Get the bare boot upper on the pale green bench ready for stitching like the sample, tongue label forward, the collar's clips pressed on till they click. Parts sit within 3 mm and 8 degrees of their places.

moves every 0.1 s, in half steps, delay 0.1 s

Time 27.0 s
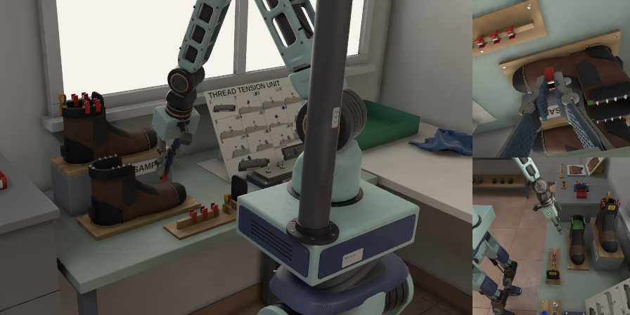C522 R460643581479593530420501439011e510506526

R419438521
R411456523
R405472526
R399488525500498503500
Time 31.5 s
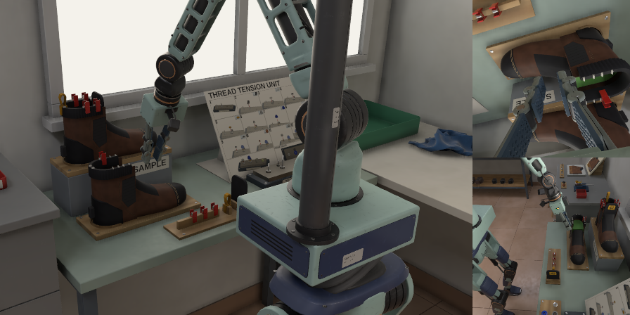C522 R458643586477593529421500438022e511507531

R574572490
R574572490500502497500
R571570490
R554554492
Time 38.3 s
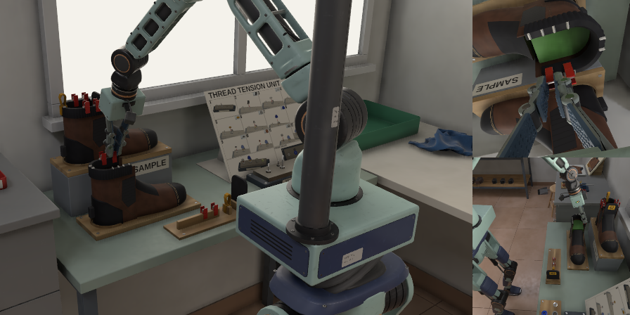C522 R426640595477593529422500438011e498518536

R500496500500500500500
hold
hold
R501502499
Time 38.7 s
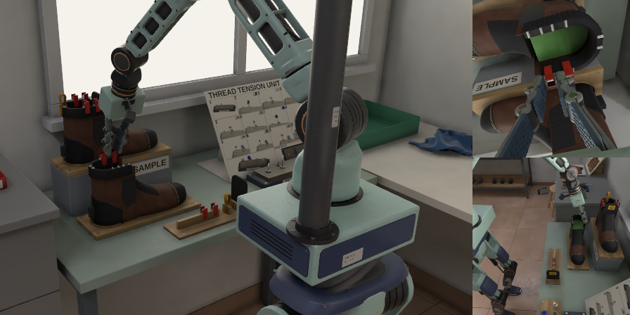C522 R426639595477593529422500438018e498518536

hold
hold
hold
R500476500
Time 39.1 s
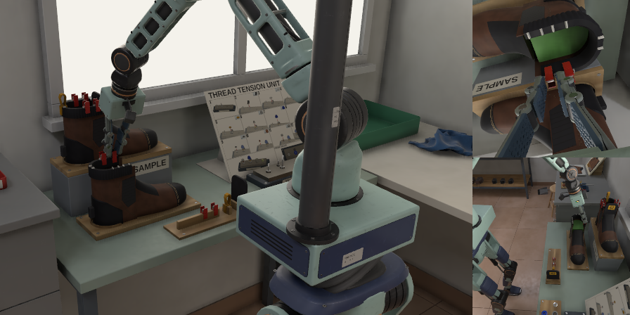C522 R426639595477593529422500438018e498518536

R507456499500500500504
R539466495
R571496493
R588522491499502499500
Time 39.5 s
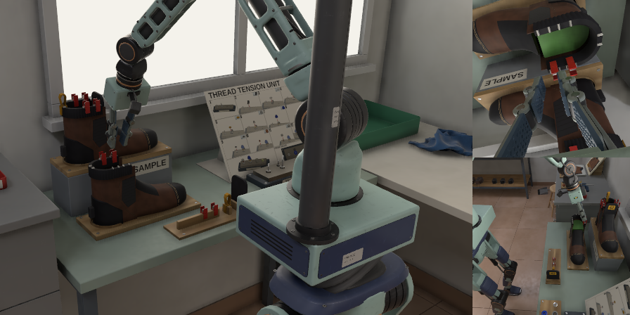C522 R434633594477593529422500438022e505512534

R594538489
R593546490
R590550490499500499500
R590556490
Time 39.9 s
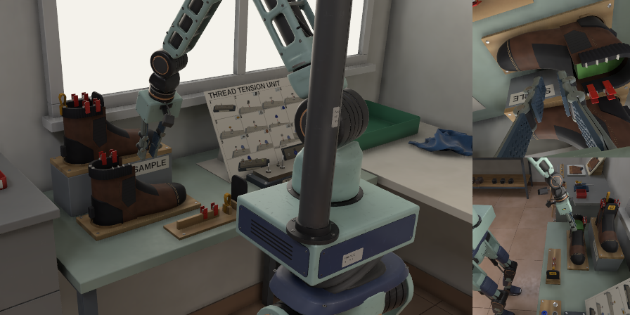C522 R455643592478593528421500438022e511509535

R584556489
R584558489499500499500
R584560489
R583560491
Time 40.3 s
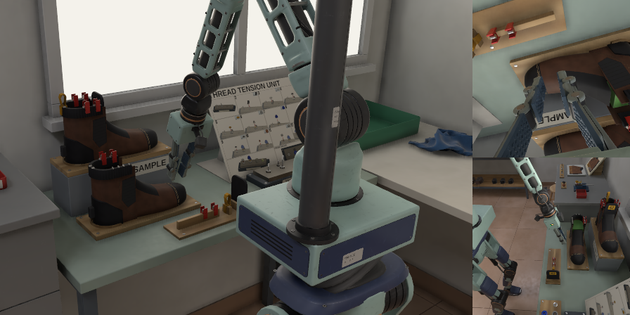C522 R473655590478593528421500438022e513510541

R580558491500500497500
R563546492500500497500
R543532494
R521516497
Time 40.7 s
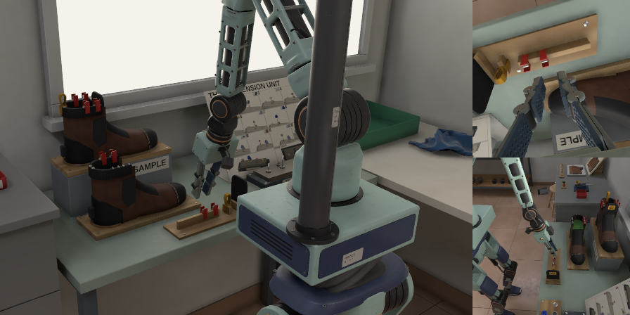C522 R486665588479593528421501438022e512514546

hold
hold
hold
R500500500
R500504500
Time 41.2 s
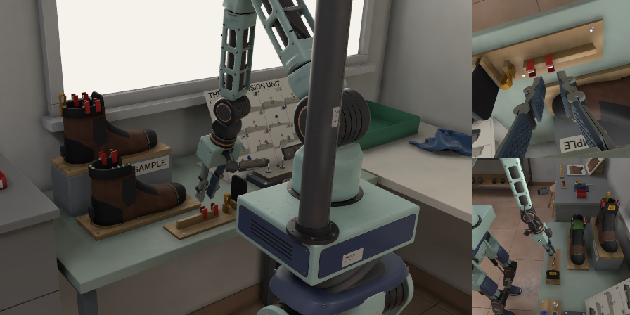C522 R488666588479594528421501438022e512515547

R500522500500502500500
R499542499e464536516
R499546499e462538518
R499536499e474530515
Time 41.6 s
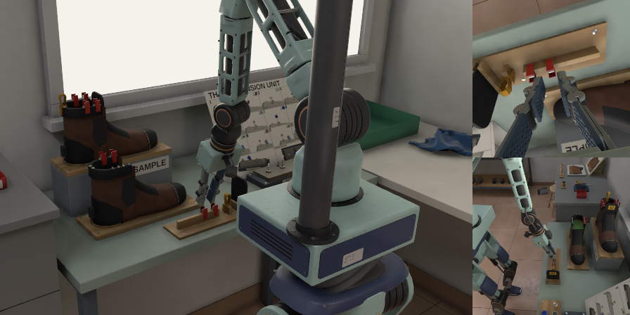C522 R488671588479594528421501439022e508519549

R501518499e487516509
Re497504503
hold
R499500499499500501478
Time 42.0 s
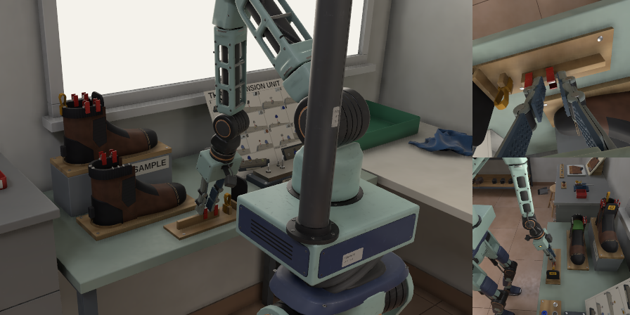C522 R488675588479594529421501439022e504523552

hold
hold
hold
hold
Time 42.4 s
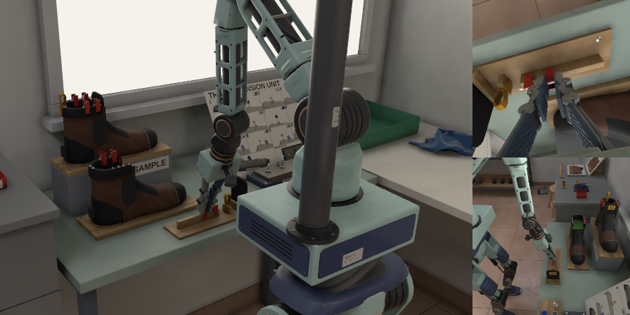C522 R488675588479594528421500439012e505523552

R501500501
hold
hold
hold
